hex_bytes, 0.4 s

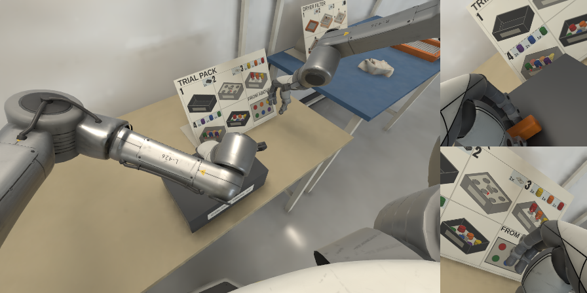R 208 481 591, 0 100 0, -33 0 94, 40, tips 14 23 134, 26 79 136, 7 78 135, -11 44 71. L -20 541 361, -1 100 1, 59 2 -81, 12, tips 16 -36 134, 26 -64 135, 7 -64 135, -12 -47 60. Base. Head -20 50. Camera 657, 0 77 64, 100 0 0

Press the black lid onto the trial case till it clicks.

8007FC7FD8008008009DB8008008008008008008008008008008008008048087F5800800800DD17ED89482680E7AA8118017AA814800800800800800800800800
